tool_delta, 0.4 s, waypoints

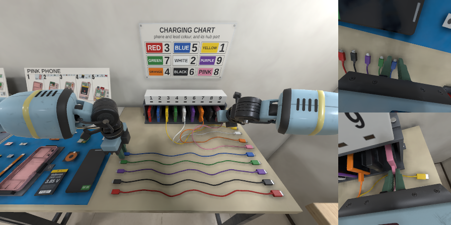R 263 379 434, 2 77 64, 100 -1 -1, 7. L -190 413 268, 0 100 -1, 0 1 100, 18. Base. Head 0 37. Camera 425, 0 60 80, 100 0 0

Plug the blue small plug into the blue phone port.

R502500501500500500513 L501501501500500500482 B500500500
